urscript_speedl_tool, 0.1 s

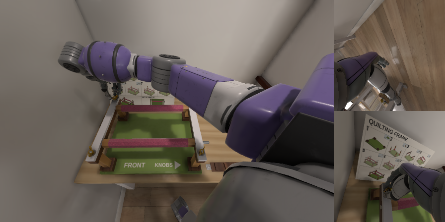R -264 368 413, -10 98 -16, 48 19 86, 19, tips 15 29 125, 23 63 125, 6 63 125, -10 40 66. L -11 843 -447, 92 40 -7, 33 -64 69, 96, tips 15 12 123, 21 -106 124, 4 -106 125, -13 -107 122. Base. Head -40 50. Camera 1327, 0 76 65, 100 0 0

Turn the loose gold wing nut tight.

speedl(in_tool([-0.003, -0.001, -0.003, 0.00, 0.07, 0.36]), a=5) # right
rq_move(213) # right
set_thumb([0.000, 0.000, 0.000]) # right
set_index([0.000, 0.000, 0.000]) # right
set_middle([0.000, 0.000, 0.000]) # right
set_ring([0.000, 0.000, 0.000]) # right
speedl(in_tool([0.000, 0.000, 0.000, 0.00, 0.00, 0.00]), a=5) # left
rq_move(0) # left
set_thumb([0.000, 0.000, 0.000]) # left
set_index([0.000, 0.000, 0.000]) # left
set_middle([0.000, 0.000, 0.000]) # left
set_ring([0.000, 0.000, 0.000]) # left
set_base([0.000, 0.000, 0.00])
set_head([0.00, 0.00])
